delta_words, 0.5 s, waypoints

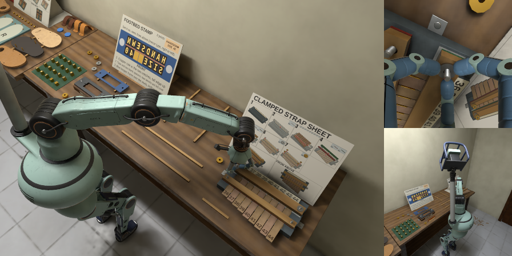R 190 1083 637, 1 100 0, 69 -1 73, 19, tips 0 -19 132, 15 7 132, -15 8 132. Base. Camera 1954, 0 79 61, 100 0 0

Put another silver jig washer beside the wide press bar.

R right 0 open 11t500496501i505504501m495504501 B500500500
